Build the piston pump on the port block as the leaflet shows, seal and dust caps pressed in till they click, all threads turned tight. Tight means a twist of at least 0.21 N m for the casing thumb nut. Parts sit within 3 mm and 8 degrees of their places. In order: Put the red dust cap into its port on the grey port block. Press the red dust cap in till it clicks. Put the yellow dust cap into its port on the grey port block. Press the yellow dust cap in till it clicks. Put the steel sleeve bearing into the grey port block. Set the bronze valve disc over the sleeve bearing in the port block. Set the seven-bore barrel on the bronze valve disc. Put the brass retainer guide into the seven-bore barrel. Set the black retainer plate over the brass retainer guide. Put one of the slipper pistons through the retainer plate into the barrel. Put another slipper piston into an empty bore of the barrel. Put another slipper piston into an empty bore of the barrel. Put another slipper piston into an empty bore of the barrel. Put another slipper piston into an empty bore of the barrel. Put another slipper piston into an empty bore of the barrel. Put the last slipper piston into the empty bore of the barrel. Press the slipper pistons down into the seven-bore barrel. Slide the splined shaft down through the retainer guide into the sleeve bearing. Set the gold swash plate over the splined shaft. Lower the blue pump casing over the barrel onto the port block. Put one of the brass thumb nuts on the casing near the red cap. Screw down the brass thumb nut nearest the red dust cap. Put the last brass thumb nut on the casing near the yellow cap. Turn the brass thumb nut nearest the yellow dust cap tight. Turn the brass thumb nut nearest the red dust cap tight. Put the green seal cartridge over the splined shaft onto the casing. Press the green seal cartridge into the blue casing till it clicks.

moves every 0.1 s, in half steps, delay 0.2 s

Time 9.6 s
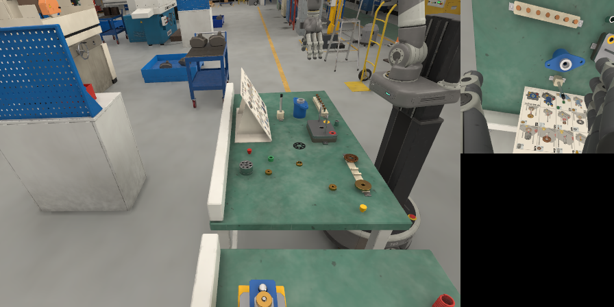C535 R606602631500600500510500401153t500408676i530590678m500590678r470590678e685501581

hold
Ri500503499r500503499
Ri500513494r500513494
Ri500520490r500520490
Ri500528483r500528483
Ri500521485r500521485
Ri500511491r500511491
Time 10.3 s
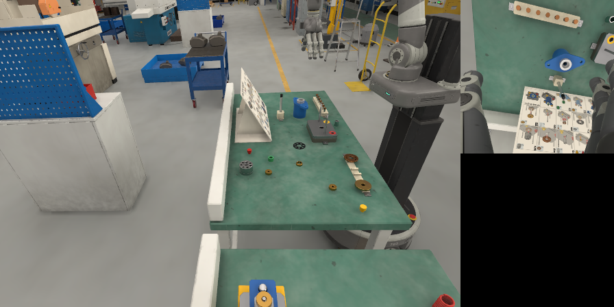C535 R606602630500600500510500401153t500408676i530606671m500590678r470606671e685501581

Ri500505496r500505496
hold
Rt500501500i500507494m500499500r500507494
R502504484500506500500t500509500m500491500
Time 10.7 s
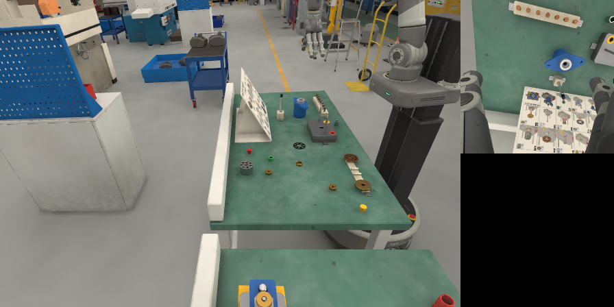C535 R606602630500600500510500401153t500407676i530619662m500590678r470619662e685501581

R501510458500516500500t500512500m500488500
R503516430500528500500t500511499m500489499
R504522410500542500500t500509499m500490499
R504526400500554500500t500508500m500489500
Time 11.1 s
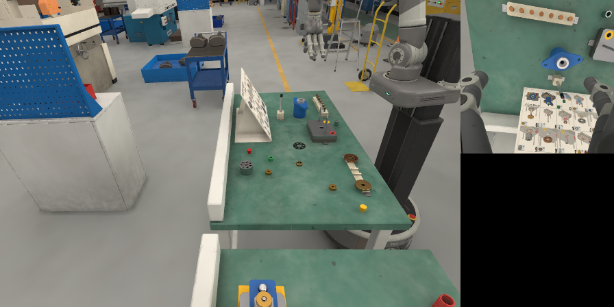C535 R606604624500600500502500400139t500417676i530624657m500579679r470624657e685500578

R504526398500562500500t500507500m500488500
R504526398500568500500t500507500m500488500
R504526400498570500500t500507500m500488500
R504526404498570500500t500507500m500488500
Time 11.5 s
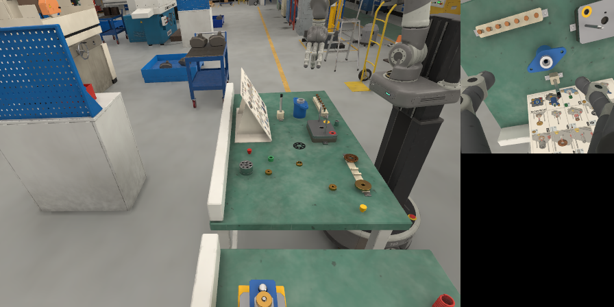C535 R607610603500600501460501408117t500426676i530625657m500566678r470625657e688498567

R504526408498568500500t500508500m500488500
R504526408498566500500t500509500m500488500
R504526408500564500500t500510500m500488500
R504526408500562502500t500510499m500488500
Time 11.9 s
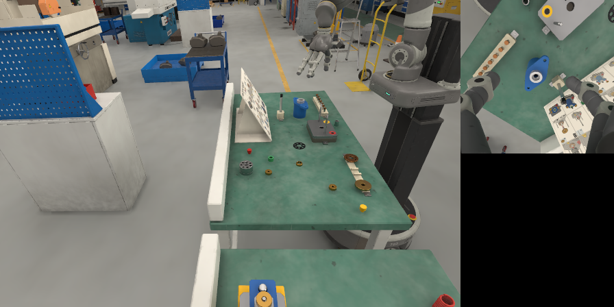C535 R608616581500600500419501441094t500434676i530625657m500551678r470625657e691497559

R504528406498558502500t500510500m500488500
R504528404498554500500t500509500m500488500
R502532404498544500500t500510500m500495500
R502534406498534502500t500511500m500495500
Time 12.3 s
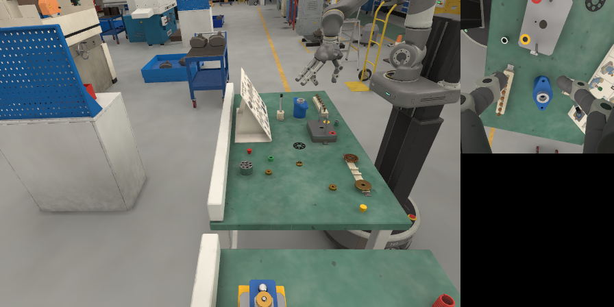C535 R610622561500600501401500483069t500445676i530625657m500537678r470625657e691497556

R505534422498518500500t500512500
R503528444498506500500t500512500e467504529
R500516474t500512500e480504520
R500504494t500507498i500499501m500488497r500499501
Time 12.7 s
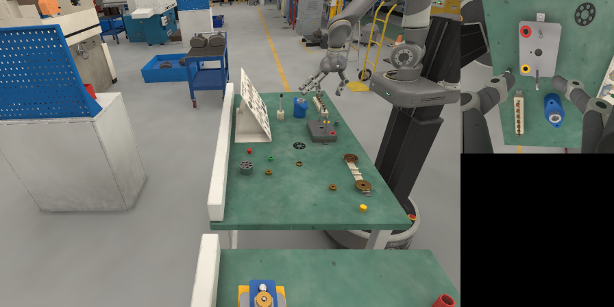C535 R610629542501600501400501504051t500457676i530625657m500531678r470625657e686498560

Rt500503500i500500499m500499500r500500499
Rt500506499i500499500m500494499r500499500
Rt500502500i500501498m500506501r500501498
Rt500501500i500503497r500503497
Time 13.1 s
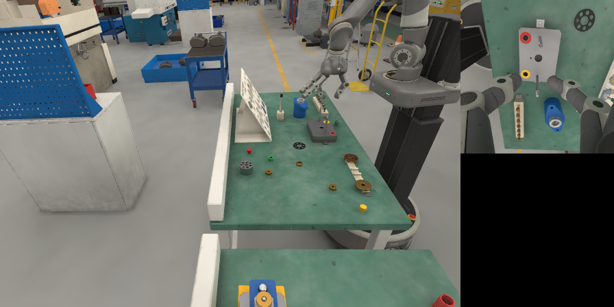C535 R611630540500600500400500504037t500465675i530623659m500526677r470623659e684498562

R500500502i500503497m500505501r500503497
R498500502
Ri500503497r500503497
Ri500503497r500506495
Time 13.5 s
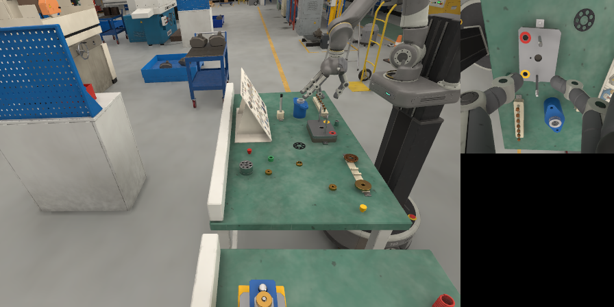C535 R610630540500600500400500504039t500467675i530619662m500530678r470619662e684498562

Ri500503497
Ri500503497r500505496
Rr500503497 B504500500
Ri500505496 B515500500
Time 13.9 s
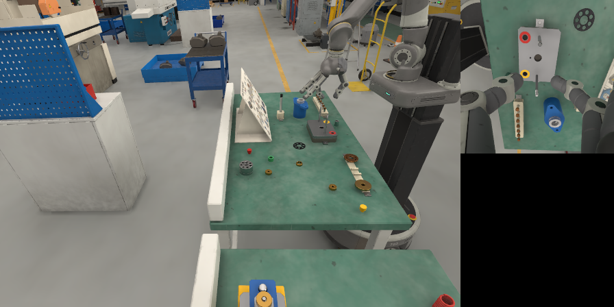C535 R610630540500600500400500504040t500467675i530616664m500530678r470623659e683498562

Ri500506495 B525500500
B526500500
Ri500505496 B516500500
Ri500505496
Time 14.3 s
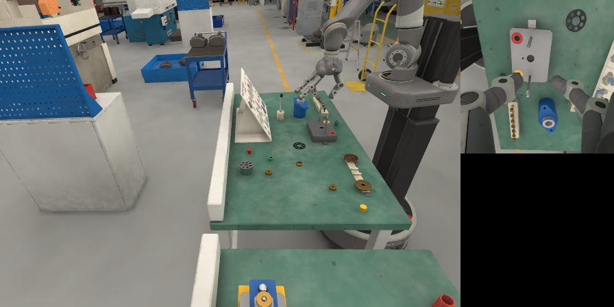C535 R603630539500600500400500504040t500467675i530618663m500530678r470624657e678498561

Ri500505496
Ri500503497
hold
Ri500502498
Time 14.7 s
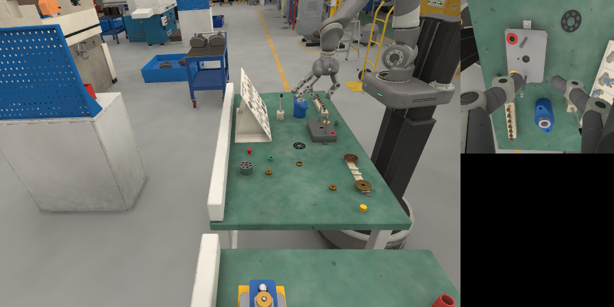C535 R601630539500600500400500504040t500467675i530623659m500530678r470625657e673498561

hold
hold
hold
R476496492500490500500
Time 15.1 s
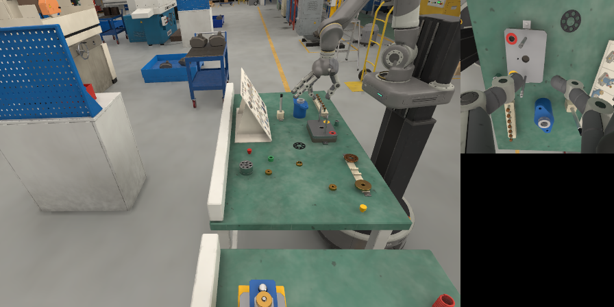C535 R601630539500600500400500504040t500467675i530624657m500530678r470625657e674498561

R450492483500476500500
R426490475500458500500
R409486470500442500500
R403484468500430500500
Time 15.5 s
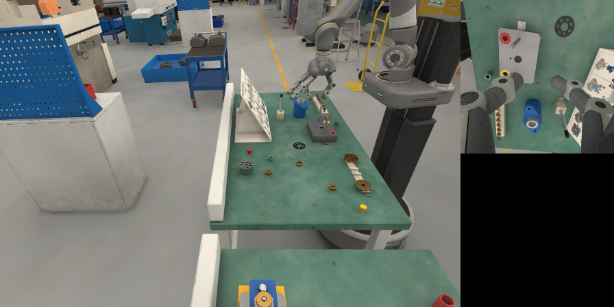C535 R593629537500600500400500492040t500467675i530625657m500530678r470625657e668500566

R403484468500424500500
R403486468500418502500
R403486468500414502500e412556524
R405486468500412502500
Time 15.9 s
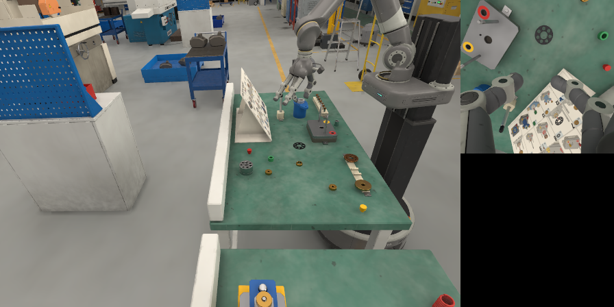C535 R572626530501600500419501441040t500467675i530625657m500530678r470625657e647508576

R407488468500414502500
R409488468500416502500
R407490468500418502500
R405494470500424502500
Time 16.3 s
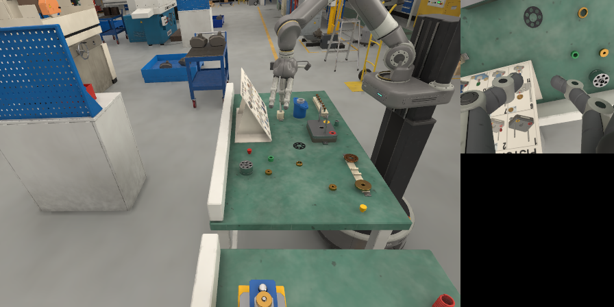C535 R551623522501600500473500404040t500467675i530625657m500530678r470625657e629521578

R403498468500430502500
R405506468500440502500
R411516470500452502500e441576443
R425536473500470502500
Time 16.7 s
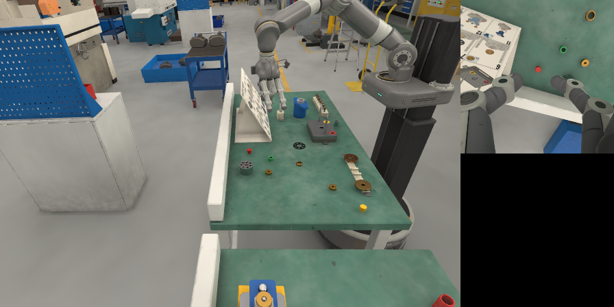C535 R530622515501600500529500404040t500467675i530625657m500530678r470625657e613535570

R444556481
R464576489
R480592494
R490600498
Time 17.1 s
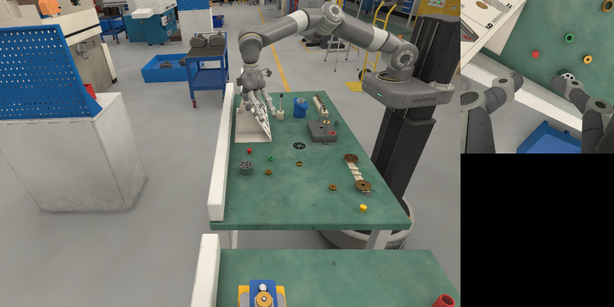C535 R516631510501600500546500411040t500467675i530625657m500530678r470625657e602552558

R496602500e482546516
R498602500498500502500
R498600500
R500586500
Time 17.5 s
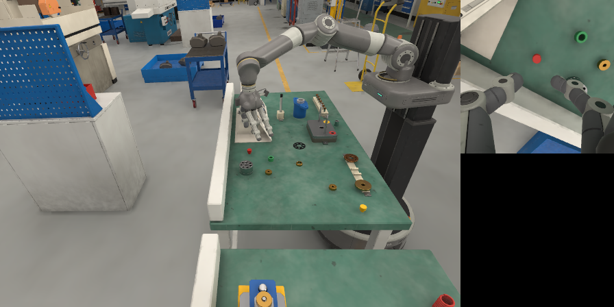C535 R514654509501600501546500411040t500467675i530625657m500530678r470625657e597563557

R502564498
R502536500
hold
hold
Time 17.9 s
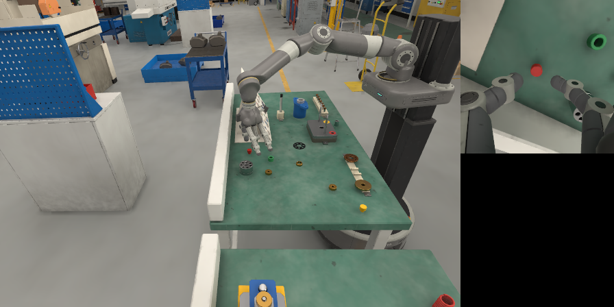C535 R514671509501600500546500411040t500467675i530625657m500530678r470625657e595572558

R500498500
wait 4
R500500498
hold
hold
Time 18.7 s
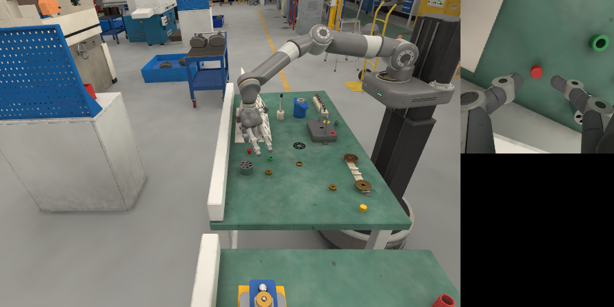C535 R514671509500600500546500411040t500467675i530625657m500530678r470625657e595573558

hold
R496520500
R494540500
R496546498
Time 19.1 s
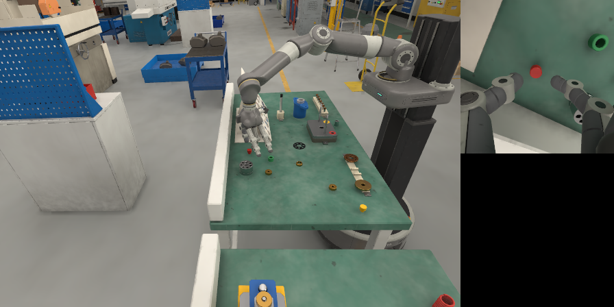C535 R514672509500600500546500411040t500467675i530625657m500530678r470625657e594573558

R498536500502500502500
R502520500
hold
hold
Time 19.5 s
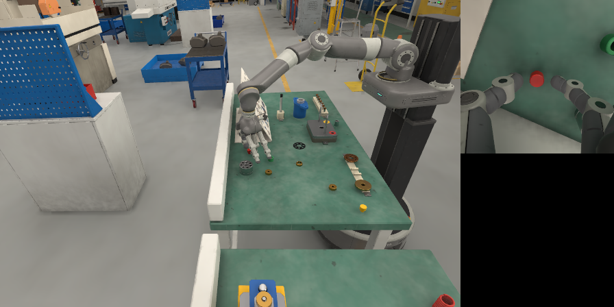C535 R513680509500600501546501411040t500467675i530625657m500530678r470625657e593578556

hold
Rt500504500m500495500
hold
Rm500495500
Rt500504501m500495500
